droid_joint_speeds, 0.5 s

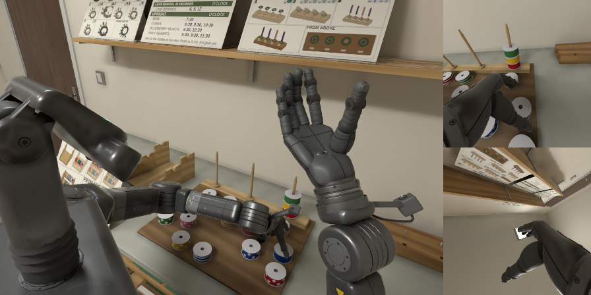R joints 53 13 -12 125 -95 21 -13, 368 -97 620, -7 7 99, 33 94 -5, 96, tips 15 -12 123, 21 106 124, 4 106 125, -13 107 122, -28 104 102. L joints 63 24 -69 100 20 -93 118, 566 73 78, 34 -32 -88, -70 -72 -1, 93, tips 15 7 125, 23 -100 126, 6 -101 125, -10 -40 66, -21 -40 59. Torso joints 302. Base. Camera 39 -307 692, 53 73 -43, 82 -58 2

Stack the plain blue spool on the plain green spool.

[0.00, 0.00, 0.00, 0.00, 0.00, 0.00, 0.00, 0.00, 0.000, 0.000, 0.000, 0.000, 0.000, 0.000, 0.000, 0.000, 0.000, 0.000, 0.000, 0.000, 0.000, 0.000, 0.000, -0.09, -0.01, -0.04, -0.05, -0.09, 0.08, 0.03, 0.27, 0.000, -0.024, -0.002, 0.000, 0.022, -0.002, 0.000, 0.026, -0.001, 0.000, 0.000, 0.000, 0.000, 0.000, 0.000, 0.000, 0.000, 0.000, 0.000]
